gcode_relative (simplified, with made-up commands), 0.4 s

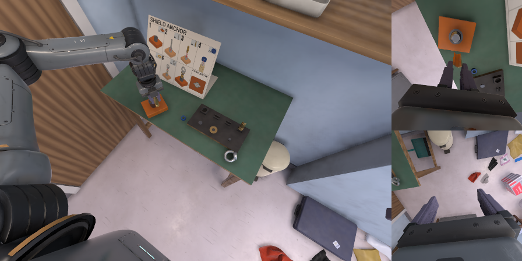R 448 -437 333, 1 1 -100, 1 -100 -1, 94. L 474 430 153, 3 4 -100, 86 -51 0, 21. Base. Head 33 66. Camera 210 33 769, 34 22 -91, 54 -84 0

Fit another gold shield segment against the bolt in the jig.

T2 G91 G1 X3.2 Y24.6 Z1.8 A-0.1 B0.0 C1.7 S15.8
